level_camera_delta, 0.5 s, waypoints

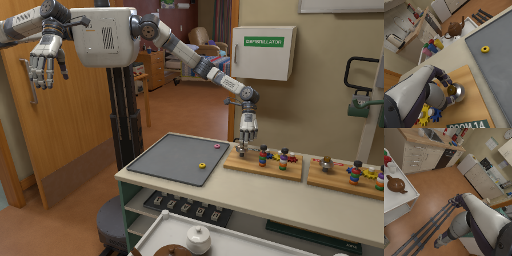R -429 192 867, 0 100 0, -4 0 -100, 96, tips 15 -12 123, 21 106 124, 4 106 125, -13 107 122, -28 104 102. L 221 554 1124, -1 100 0, 18 0 98, 29, tips 15 -25 124, 24 -68 125, 6 -68 125, -10 -40 66, -21 -39 59. Base. Camera 640, -1 39 92, 100 2 0

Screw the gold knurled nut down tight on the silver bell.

R500500500 L500500500500500500493t499500500i500508500m500507500r500500499l500500499 B500500500
